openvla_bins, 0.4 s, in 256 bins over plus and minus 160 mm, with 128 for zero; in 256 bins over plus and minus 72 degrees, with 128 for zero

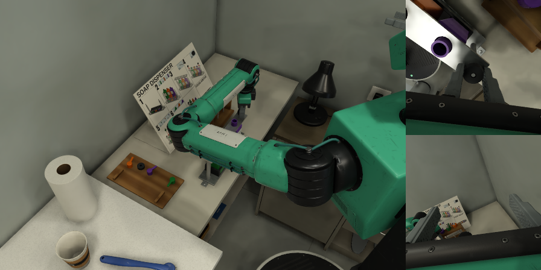R 657 -402 1200, -77 -43 48, 63 -39 67, 110. L 156 -93 1414, -1 67 74, 2 -74 67, 29. Base. Camera 1136, 1 -68 -74

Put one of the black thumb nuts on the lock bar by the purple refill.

128 128 128 128 128 128 255 128 132 132 128 128 128 0 128 128 128
